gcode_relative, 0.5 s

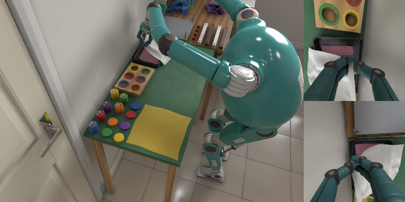R 616 -309 151, 27 0 -96, -96 -1 -27, 0, tips 0 0 144, 12 1 146, -12 3 146. L 615 -109 124, 27 0 -96, 96 0 27, 0, tips 0 0 143, 12 -4 147, -12 -4 147. Base. Camera 181 1010 1009, 21 -62 -76, -94 -33 1

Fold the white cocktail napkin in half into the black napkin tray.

T1 G91 G1 X23.3 Y-0.6 Z-9.2 A0.0 B-1.2 C0.2 S0.0
T2 G91 G1 X23.4 Y-0.2 Z-10.0 A0.2 B-1.1 C0.0 S0.0
